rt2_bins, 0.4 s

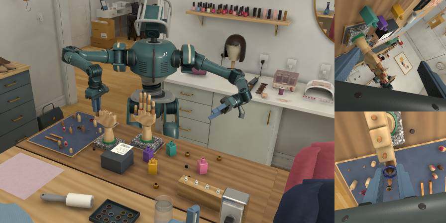R 478 -297 205, 0 0 -100, 88 -48 0, 21. L 546 304 212, 37 -85 -38, 72 0 70, 100. Base. Camera 2016 -13 960, -89 5 -45, 4 100 3

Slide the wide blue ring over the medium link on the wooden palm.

0 128 128 106 128 128 128 255 128 128 128 128 128 128 24 128 128 128
